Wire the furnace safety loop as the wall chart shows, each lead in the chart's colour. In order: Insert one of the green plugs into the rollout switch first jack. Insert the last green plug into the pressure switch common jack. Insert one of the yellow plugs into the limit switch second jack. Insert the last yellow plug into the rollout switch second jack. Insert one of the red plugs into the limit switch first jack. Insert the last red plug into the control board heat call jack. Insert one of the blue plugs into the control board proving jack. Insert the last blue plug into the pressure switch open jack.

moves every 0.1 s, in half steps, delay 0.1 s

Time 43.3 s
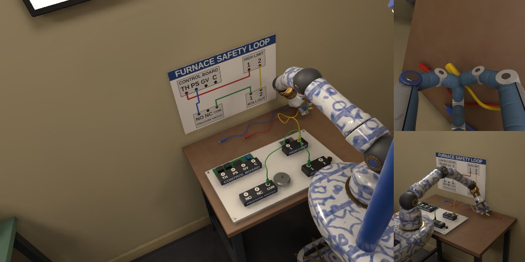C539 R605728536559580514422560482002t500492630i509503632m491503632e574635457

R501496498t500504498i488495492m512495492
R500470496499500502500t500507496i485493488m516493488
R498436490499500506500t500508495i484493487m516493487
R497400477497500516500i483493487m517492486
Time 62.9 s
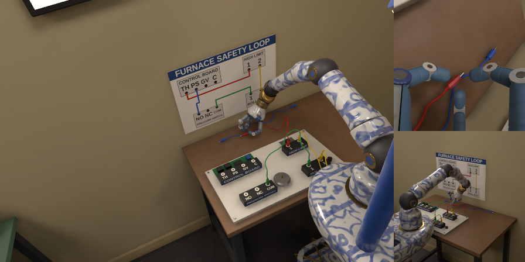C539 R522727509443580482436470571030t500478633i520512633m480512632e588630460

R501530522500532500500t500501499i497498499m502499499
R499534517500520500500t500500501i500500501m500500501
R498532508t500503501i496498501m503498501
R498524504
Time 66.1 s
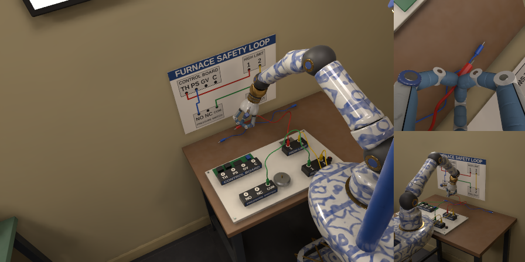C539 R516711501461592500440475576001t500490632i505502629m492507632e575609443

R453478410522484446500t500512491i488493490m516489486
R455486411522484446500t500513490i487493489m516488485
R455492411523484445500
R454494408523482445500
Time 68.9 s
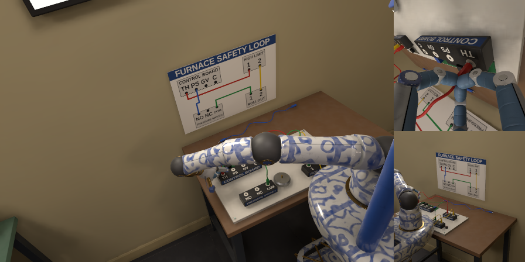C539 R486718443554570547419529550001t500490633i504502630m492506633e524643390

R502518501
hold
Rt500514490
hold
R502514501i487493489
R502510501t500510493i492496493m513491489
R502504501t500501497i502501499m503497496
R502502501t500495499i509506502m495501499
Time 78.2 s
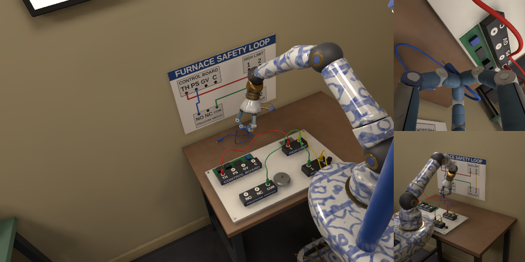C539 R519705484472591469437458434001t500493631i509503634m492503634e583611448

R408510403474496528500i480490482e486524511
R429516390478498523500e493512506
R453522386484498517500
R483526404491500509500
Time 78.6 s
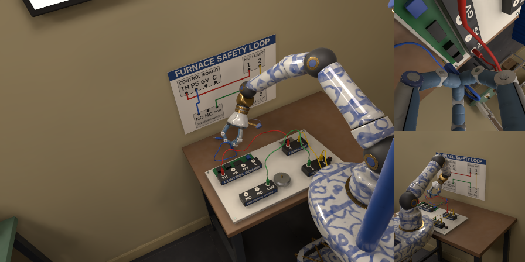C539 R499707463457577453449436442000t500493631i509503634m492503634e580615450

R499528429496500505500
R505518465
R503506488
hold
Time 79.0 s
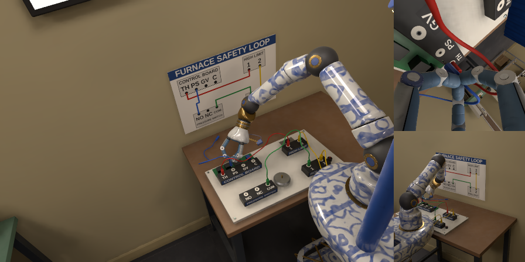C539 R497712448454573450452432445000t500493631i509503634m492503634e581614450

hold
hold
hold
R504508502492500503500
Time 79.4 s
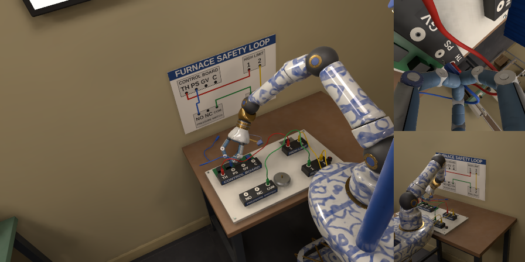C539 R497712447454573450452432445000t500493631i509503634m492503634e581614450

R508514502487500505500
R505514503488500503500
R503510499496500500500
R501508498
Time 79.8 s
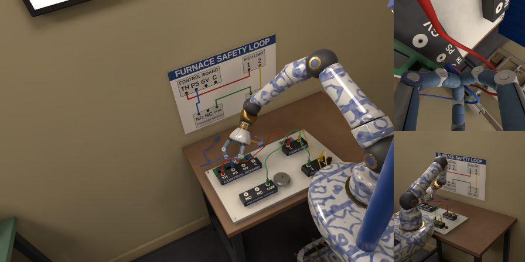C539 R498714448453569445453427449000t500493631i509503634m492503634e583618453

R500508500
R499512502
R500516500
R502518501m521490482
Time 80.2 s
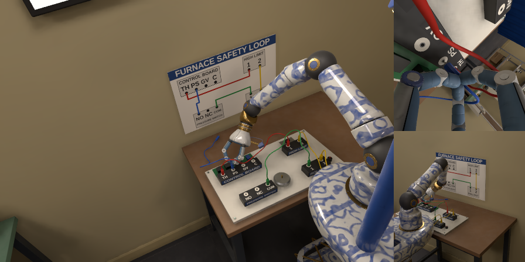C539 R498716447453569445453427449000t500493631i508503634m492503634e582620454

R502520501
R500522500
R500524500
R500522500
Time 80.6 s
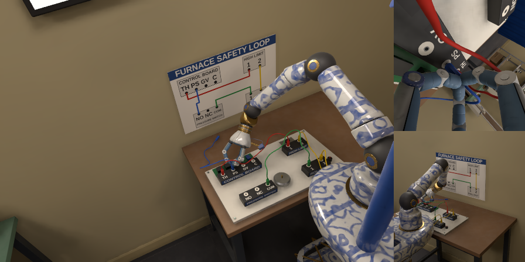C539 R498718448452569445454427449000t500495630i508505634m492504634e582621455

hold
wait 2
R499510497t500507494i482489484m519489484
R499504497t500500498i490495491m510495491
R498502499t500492501i501501497m499501497
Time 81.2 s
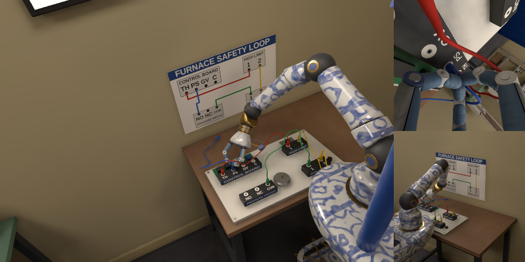C539 R498719448452569445454427449000t500495630i509505634m492504634e582622455

R498502499t500490503i505504499m494504499
R500498500t500491503i506504500m494505500
R503490503t500493503i505504500
R511474523t500498500i502501500
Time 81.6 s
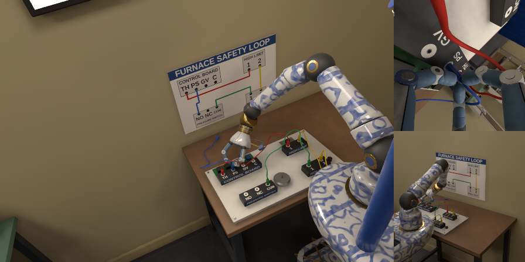C539 R498719448453569445453427449012t500486632i512507632m488507632e582622455

R522458548498502499500t500498500i502501500m498501500
R526444573493516492500t500493500i506503500m494503500
R522436591487532485500t500492500i507504500m493504500
R507438591482544481500
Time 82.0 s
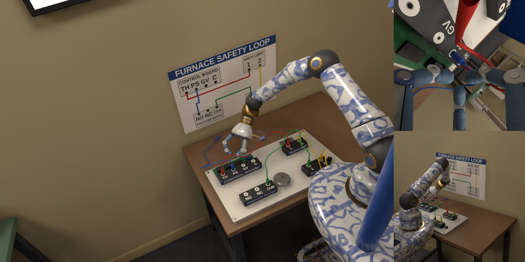C539 R502711457452569446449428453021t500481633i516509632m484509633e585618454

R490448584481548478500
R467458571480550477500
R449470558480550477500
R445484556481550480500
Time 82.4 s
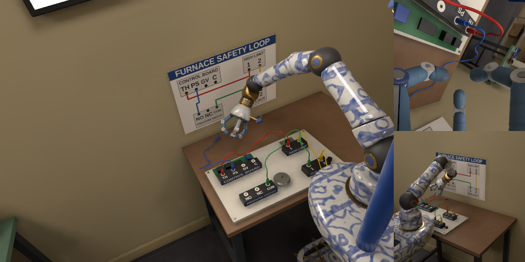C539 R500700475446570454427433484033t500475632i521512632m479512633e584617452

R451496563481550478500
R463510571481550478500
R470524574481550478500
R477544573481550480500
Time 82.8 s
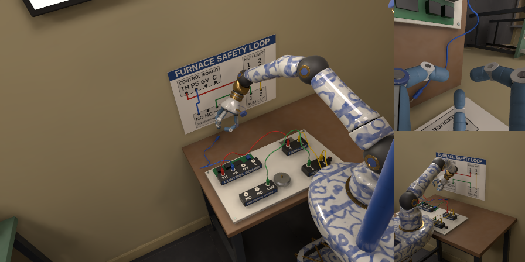C539 R490699489443574464418446521034t500475632i522512632m479512633e574623452

R482564569481550478500
R486588560483548479500
R488600545486540483500
R493594530492526490500
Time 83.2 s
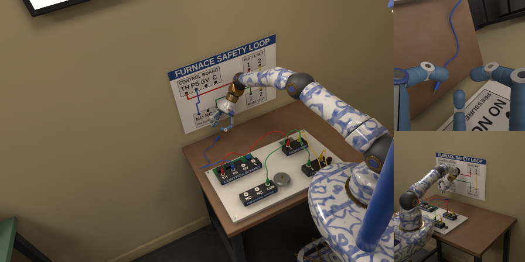C539 R486711503444578473424464555034t500475632i522512632m479512633e566640455

R497576516
R499544506
hold
hold
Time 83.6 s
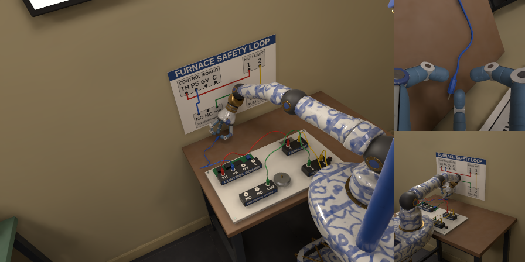C539 R485726507445580476429470564034t500475632i522512632m479512633e563655456

hold
R504498500513490500500
R508496497528480497500
R510494493537472495500
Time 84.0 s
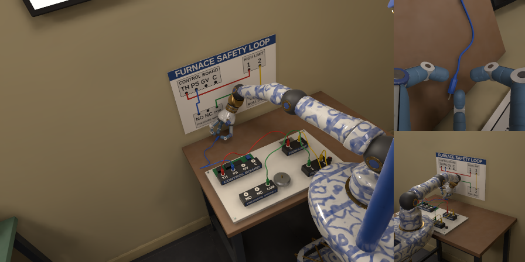C539 R486726507445581478428468561034t500475632i522512632m479512633e564653456

R510494493543468493500
R509494495544464491500
R511494496547462489500
R509494495549458485500
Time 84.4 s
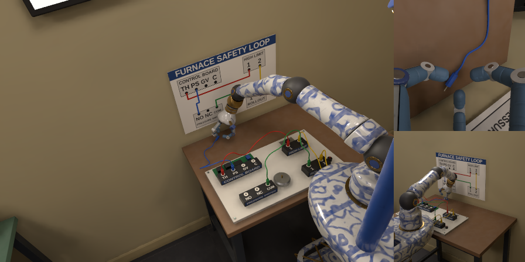C539 R488725507452587491416457532034t500475632i522512632m479512633e563639453

R508494497549454480500
R507496499548452476500e467464461
R506498501549450474500
R504498500546448471500
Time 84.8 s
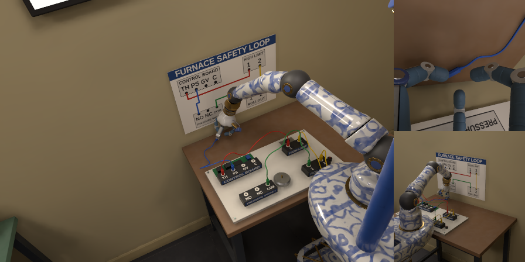C539 R490725507464593509407465488034t500475632i522512632m479512633e560629446

R505500503544448465500
R502502505542450462500
R499502506540450461500
R501504507534452459500
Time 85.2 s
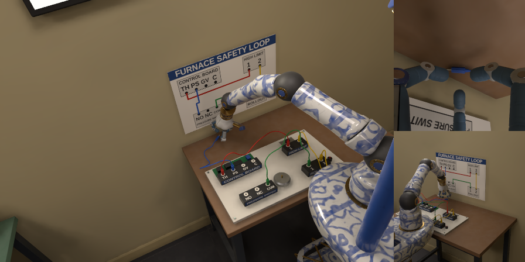C539 R491725508479594528416497447034t500475632i522512632m479512633e552625438

R500506509533454458500
R498506510529456456500
R498506510525458456500
R498508510522462457500
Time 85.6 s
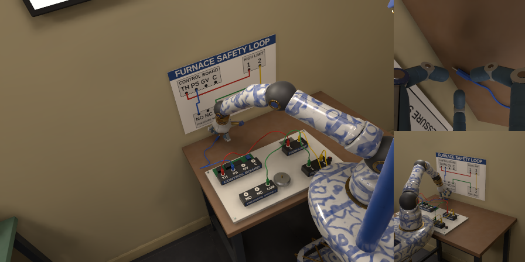C539 R492725510494589545443534425034t500475632i522512632m479512633e544629431

R497506512518466460500
R495506511516472465500
R496506509512476468500
R499504506509486480500
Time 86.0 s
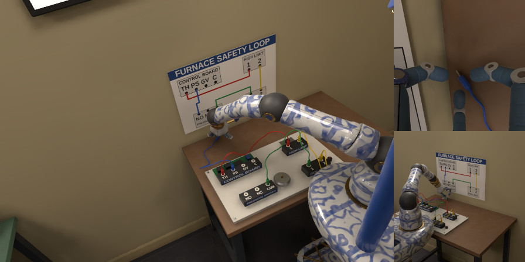C539 R491726513506583556477556420034t500475632i522512632m479512633e538636427

hold
hold
hold
R480508495t500505500i496498500m504498500
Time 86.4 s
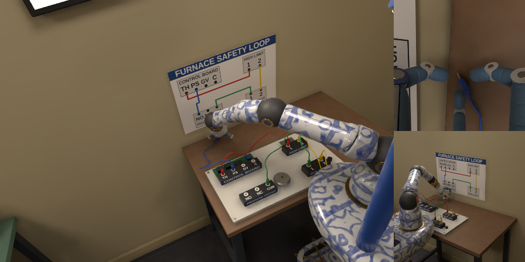C539 R491727514510580560487560421034t500475632i522512632m479512633e537639426

R463518494t500504499i497498499m503498498
R460532495t500503500i499499500m502499500
R469538497t500504500i496498500m504497500
R482536496500498500500t500503501
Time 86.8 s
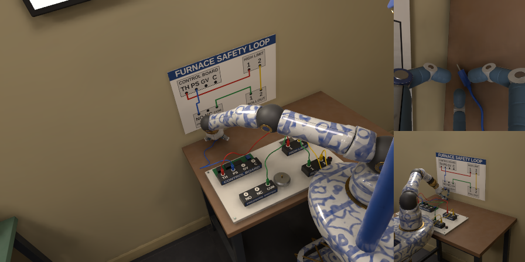C539 R485730513510580560487560421027t500479632i519511632m481511632e535647427

R494528499t500503500i496498500m504498500
R500516500t500504500i496498500m504498500
R500510500499500502500t500504500i496498500m504498500
Rt500504500i496499501m504498500
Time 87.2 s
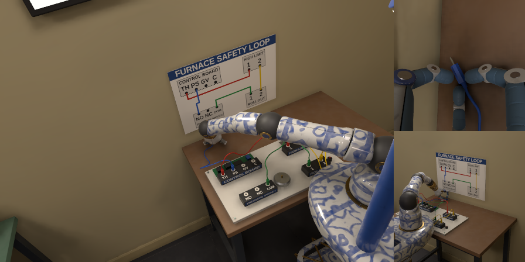C539 R483736513510580560488560421017t500483633i515507632m485508632e535654428

R501510503t500504500i496500501m505499500
Rt500499500i500502501m505499500
Rm502500500
Rt500503498i495500497m504499497
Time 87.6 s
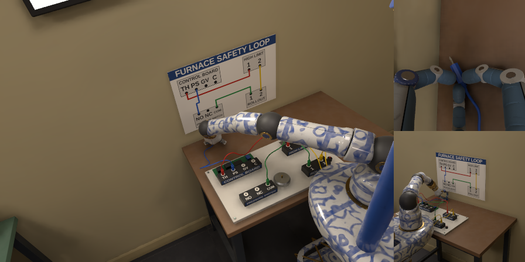C539 R483736513509580559487560421011t500486633i513505633m489506633e535654428

Rt500505497i493499496m505498496
R504504502i492499496
R502498501t500504498i492498496m506498496
R501492503t500503499i492498495m507498495
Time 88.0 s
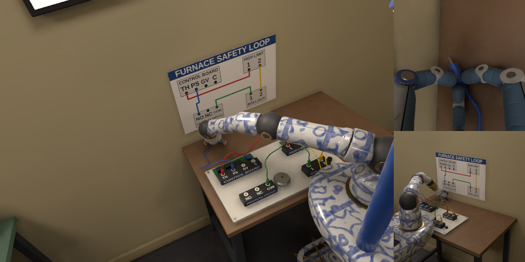C539 R483736512509580559487560421008t500488630i513505632m490504632e535654428

R501486503t500503500i492497496m508497495
R502480501t500503500i492497496m508497495
R500474500t500503499i492497495
R500470500t500503499i492497495m509497495
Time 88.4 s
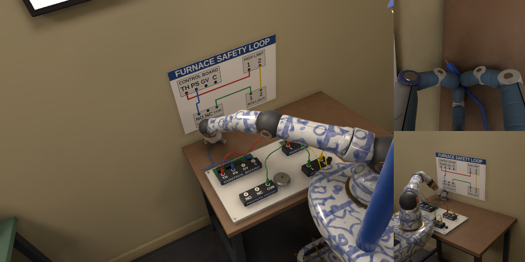C539 R483733513509580559487560421003t500492629i510504631m491503631e535652428

R500472500
R500480500
Rt500503499i491496495
hold
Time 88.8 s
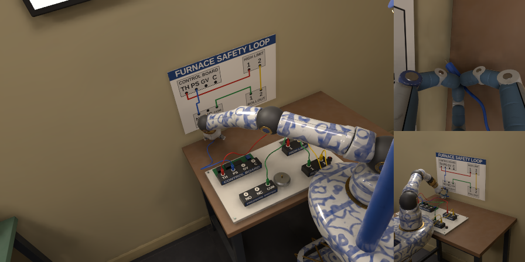C539 R483728513509580559487560421002t500492630i509504631m492503632e535648427

hold
Rt500504499i491496494m510496494
hold
R501496498t500505497i489495492m512495491
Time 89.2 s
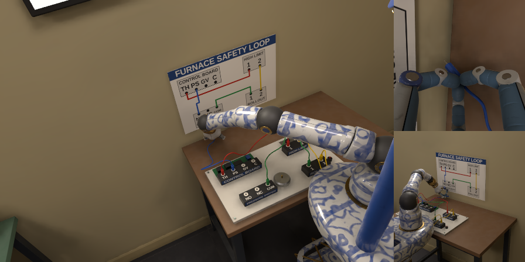C539 R483728513509580559487560421001t500493630i509504632m491503633e535648427

R502472492t500509493i483492486m517492485
R505440485t500510493i483491485m518491484
R506408472497502503500i482491485m519491484
R509388460489504504500t500510493e517402473
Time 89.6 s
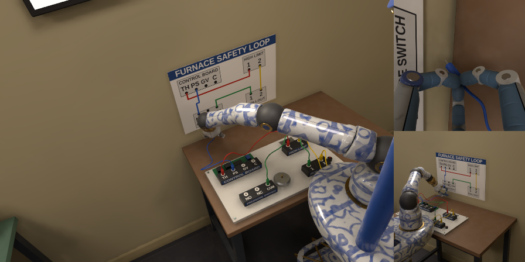C539 R483722511509580560487560421001t500493630i509504633m491503633e536642425

R510378450481508509500i482491484e530400478
R509382442474512512500m519491483
R509392432468514516500
R507402417463516518500
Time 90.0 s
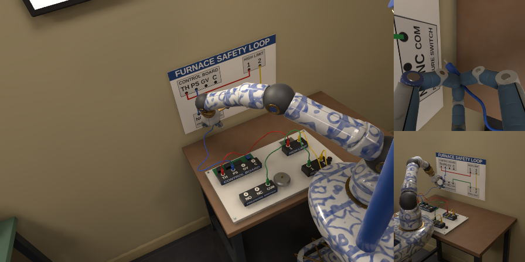C539 R485699501506586550480550416001t500493630i509504633m492503633e542621421

R508420400458518520500
R507440389454520523500
R507462380452520524500
R508478376452520524500
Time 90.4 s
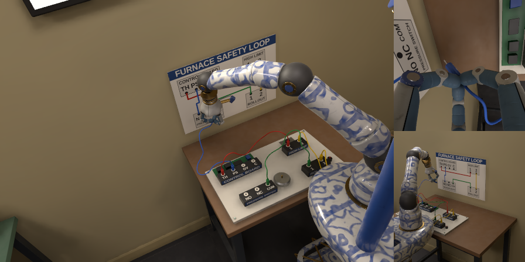C539 R486683481497597525463522410001t500493630i509504633m492503633e552605418

R516490375449520525500
R522496376451522526500
R528504376452520524500
R533512376452520524500e561460482
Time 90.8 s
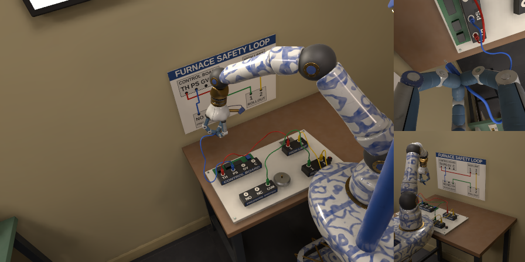C539 R488680454480598494449484415001t500493630i509504633m492503633e565593415

R539524381454518523500
R546536391457518522500
R551560404460516521500
R552582420465514519500
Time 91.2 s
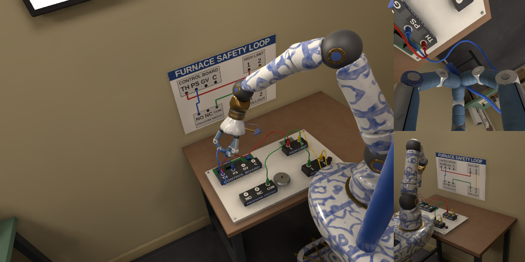C539 R495684428461587469445451433001t500493630i509504633m492503633e578586412

R551600442472512513500
R546606462478510510500
R533592480487506505500e485548575
R519570491495502502500e484540554
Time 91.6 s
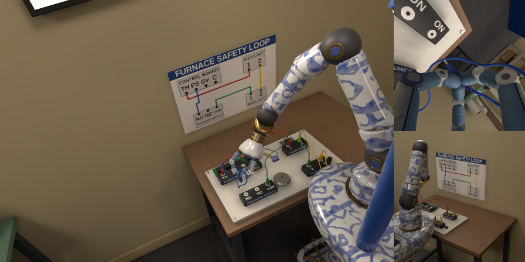C539 R505703415449574456446433450001t500493630i509504633m492503633e580590423

R508538497
hold
hold
hold
